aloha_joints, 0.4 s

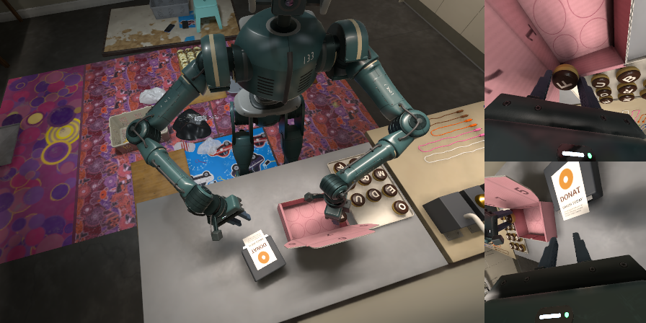R joints 52 56 -58 100 93 -65 23, 484 -195 160, 15 55 -82, 22 -83 -52, 30. L joints 75 26 -95 90 58 -92 -55, 502 153 100, 20 33 -92, -84 55 1, 50. Torso joints 420. Base. Camera 688 -209 946, -48 5 -88, 14 99 -2
[1.302, 0.452, -1.660, 1.579, 1.004, -1.603, -0.963, 0.45, 0.907, 0.978, -1.020, 1.737, 1.615, -1.136, 0.395, 0.27, 0.420, 0.000, 0.000, 0.000]

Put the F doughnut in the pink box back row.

[1.307, 0.451, -1.675, 1.598, 0.979, -1.550, -1.066, 0.44, 0.907, 0.978, -1.021, 1.737, 1.615, -1.135, 0.395, 0.27, 0.420, 0.000, 0.000, 0.000]
